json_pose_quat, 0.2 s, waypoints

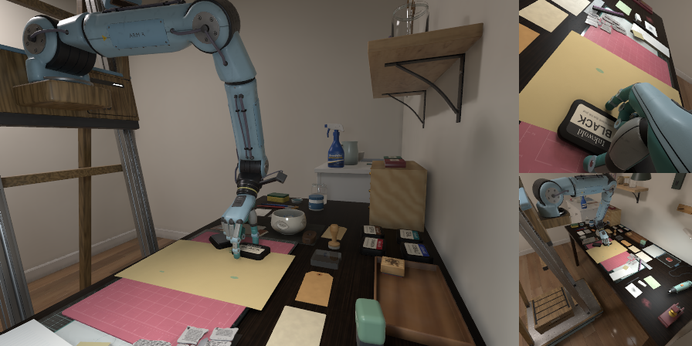R 633 81 24, 12 -1 -99, -10 -99 0, 51, tips 15 1 124, 15 92 125, 6 44 74, -10 40 66, -21 39 59. Camera 943 -510 307, -41 90 -13, 91 41 -3
{"arm": {"position": [0.633, 0.081, 0.024], "rotation": [0.003, 0.997, -0.051, 0.059], "gripper": 0.051, "thumb": [0.015, 0.001, 0.124], "index": [0.015, 0.092, 0.125], "middle": [0.006, 0.044, 0.074], "ring": [-0.010, 0.040, 0.066], "little": [-0.021, 0.039, 0.059]}}

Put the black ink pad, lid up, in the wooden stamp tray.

{"arm": {"position": [0.637, 0.081, 0.024], "rotation": [0.000, 0.998, -0.052, 0.025], "ring": [-0.010, 0.040, 0.065], "little": [-0.022, 0.039, 0.059]}}
